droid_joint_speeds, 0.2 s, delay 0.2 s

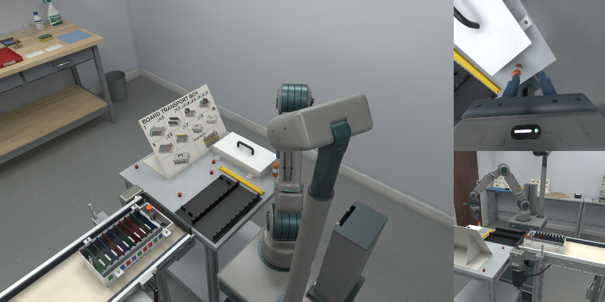R joints 50 26 -7 110 5 44 -28, 322 -389 104, 1 0 -100, -53 -85 -1, 42. Torso joints 562. Base. Camera -246 622 1090, 51 -57 -65, -75 -67 -1

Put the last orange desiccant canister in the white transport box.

[0.00, 0.04, 0.10, 0.19, -0.05, -0.27, -0.25, 0.62, 0.000, 0.000, 0.000, 0.00]
